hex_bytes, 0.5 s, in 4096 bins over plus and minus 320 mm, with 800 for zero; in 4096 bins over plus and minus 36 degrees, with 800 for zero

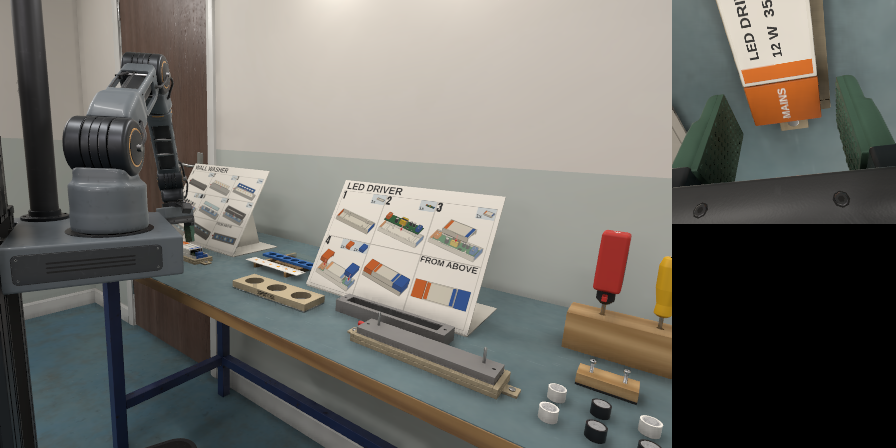R -478 305 1225, 15 98 -13, -62 0 -78, 64. Base. Camera 351, 1 19 98, 100 -5 0

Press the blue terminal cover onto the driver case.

834800701800800800492800800800
